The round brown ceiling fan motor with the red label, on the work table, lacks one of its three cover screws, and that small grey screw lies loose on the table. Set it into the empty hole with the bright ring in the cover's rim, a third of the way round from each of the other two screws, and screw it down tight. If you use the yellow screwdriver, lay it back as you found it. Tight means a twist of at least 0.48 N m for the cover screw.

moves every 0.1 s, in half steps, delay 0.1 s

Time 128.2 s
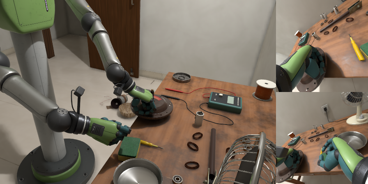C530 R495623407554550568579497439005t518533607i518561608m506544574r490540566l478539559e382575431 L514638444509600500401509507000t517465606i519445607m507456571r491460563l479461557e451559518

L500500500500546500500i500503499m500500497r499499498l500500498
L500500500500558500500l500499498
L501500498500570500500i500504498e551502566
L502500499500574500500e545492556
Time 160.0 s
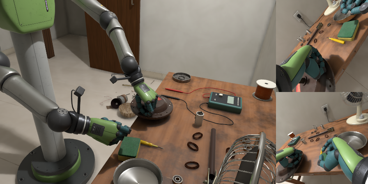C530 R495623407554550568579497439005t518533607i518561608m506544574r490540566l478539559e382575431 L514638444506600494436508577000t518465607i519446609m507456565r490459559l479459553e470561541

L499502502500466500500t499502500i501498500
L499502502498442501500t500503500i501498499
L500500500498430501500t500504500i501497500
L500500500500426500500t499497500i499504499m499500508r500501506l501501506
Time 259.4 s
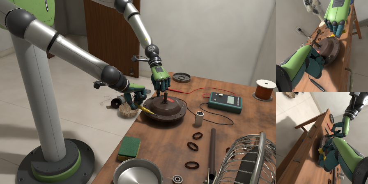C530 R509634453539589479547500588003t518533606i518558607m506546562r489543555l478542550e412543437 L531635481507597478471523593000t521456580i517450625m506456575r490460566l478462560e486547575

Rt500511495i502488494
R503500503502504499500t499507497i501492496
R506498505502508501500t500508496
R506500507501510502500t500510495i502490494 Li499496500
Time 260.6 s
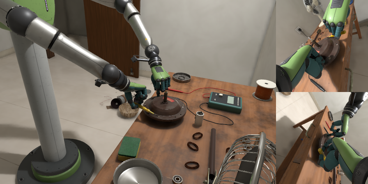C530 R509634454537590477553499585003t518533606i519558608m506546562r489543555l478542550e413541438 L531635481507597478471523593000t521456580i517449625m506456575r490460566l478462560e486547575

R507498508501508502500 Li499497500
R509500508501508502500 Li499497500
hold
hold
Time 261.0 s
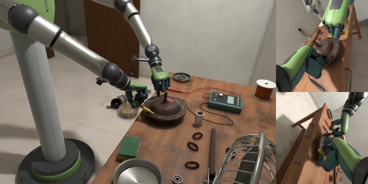C530 R510634455535590475558500581003t518533606i520558608m506546562r489543555l478542550e414540440 L531635481507597478471523593000t521456580i517449625m506456575r490460566l478462560e486547575

hold
R506500505500504500500
R509500508500508500500
R509500510502508499500
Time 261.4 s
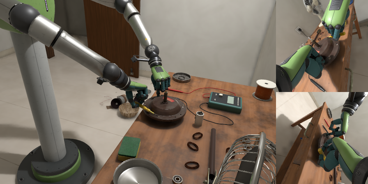C530 R510634455535590474560500580003t518533607i520558608m506546562r489543555l478542550e414539440 L531635481507597478471523593000t521456580i517449625m506456575r490460566l478462560e486547575

R509500508502508501500
R506500507501506502500
hold
hold
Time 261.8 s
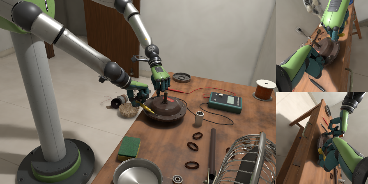C530 R511634456533590472565500576003t518533607i520558608m506546562r489543555l478542550e416538442 L531635481507597478471523593000t521456580i517449625m506456575r490460566l478462560e486547575

R509504508500506500500
R512502511502510499500
hold
R506498505501502502500
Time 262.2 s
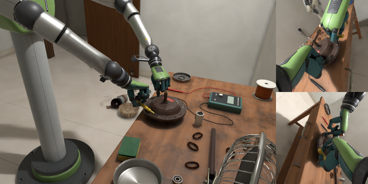C530 R512634457532590471568499574003t518533607i520558608m506546562r489543555l478542550e417537444 L531635481507597478471523593000t521456580i517449625m506456575r490460566l478462560e486547575

hold
hold
R506502507500504500500
R510502507500508500500
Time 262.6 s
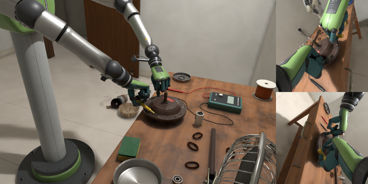C530 R512634457531591471569500573003t518533607i520558608m506546562r489543555l478542550e418536444 L531635481507597478471523593000t521456580i517450625m506456575r490460566l478462560e486547575

hold
hold
hold
hold
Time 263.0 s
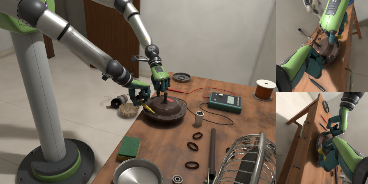C530 R513634458530590470571500570003t518533607i520558608m506546562r489543555l478542550e419536446 L531635481507597478471523593000t521456580i517449625m506456575r490460566l478462560e486547575

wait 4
R499502498502492499500
R494502493502484499500
R491502490501482502500
R491500490501482502500e481520476
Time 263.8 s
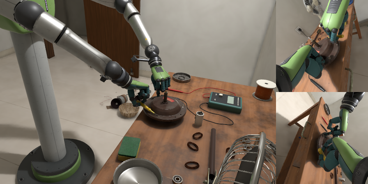C530 R512634457532591473566499575003t518533607i520558608m506546562r489543555l478542550e417537443 L531635481507597478471523593000t521456580i517450625m506456575r490460566l478462560e486547575

R489500491500482500500 L499506502
R490500493500486500500t500511494i501490493
R494492500500492500500t500507497i500494496
R495486504
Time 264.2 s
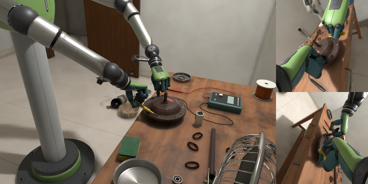C530 R510633456535591476557500582003t518533607i518558608m506546562r489543555l478542550e413540439 L531635481507597478472523593000t521456580i517449625m506456575r490460566l478462560e486547575

R495478497
R496476495
R498484494
hold
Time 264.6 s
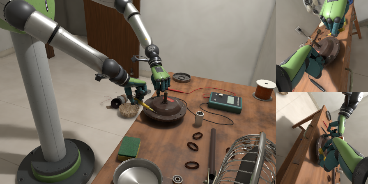C530 R509629455535590476557500582003t518533607i518558608m506546562r489543555l478542550e413536436 L531635481507597478472523593000t521456580i517449625m506456575r490460566l478462560e486547575

hold
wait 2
R493500483497494497500 L497490503502496499500
R485498463496488493500 L496472507502490501500
R479498448495488491500t500508496i501492496 L496454516500488500500i500499500
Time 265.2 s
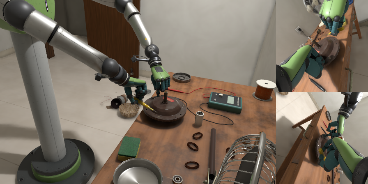C530 R509629454536590476555500583003t518533607i518558608m506546562r489543555l478542550e412536435 L531635482507597478471523593000t521456580i517450625m506456575r490460566l478462560e487545575

R477500442495488489500t500507496i501493496 L494450529500488500500i500501500
R475504436495488489500 L491454542501488502500i500501500
R473510431493486492500i502492496 L489456549501486502500
R478526438493486492500i501493496 L488458553502488501500
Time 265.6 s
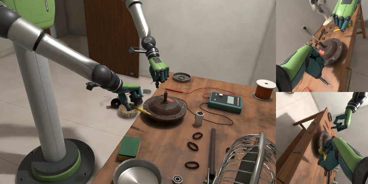C530 R504629441545586476547499588003t517533606i518558608m506546562r489543555l478542550e403540426 L530625488509597479462523590000t521456580i517452625m506456575r490460566l478462560e491530580

R485544448495488489500 L489458555502488499500
R492556465495490491500i501493496 L490464551500488500500
R498558480496492493500 L491468548501488502500
R501554489497494497500 L493472542501492502500
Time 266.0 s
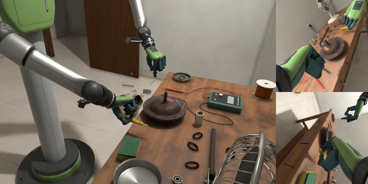C530 R501638429554581478538500593003t517533606i518558608m506546562r489543555l478542550e398556429 L527615501511597481452522585000t521456580i517452625m506456575r490460566l478462560e490513590

R499546490 L492476531500494500500
R501526496 L495486520
R500508500
hold
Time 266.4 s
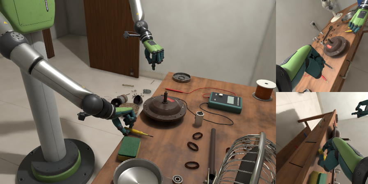C530 R501646428556580478536500593003t517533606i518558608m506546562r489543555l478542550e401561435 L526611507512597481449523583000t521456580i517452625m506456575r490460566l478462560e489510594

hold
hold
R500502500
R500506500
R500508500
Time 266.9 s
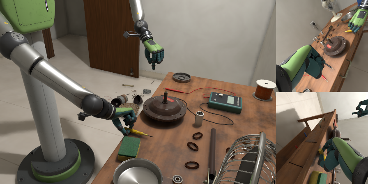C530 R501646428555580478536501593003t517533606i518558608m506546562r489543555l478542550e401561436 L526611507512598481449522583000t521456580i517452625m506456575r490460566l478462560e490510594

R500508500
R500508500
R500508500
R500500500
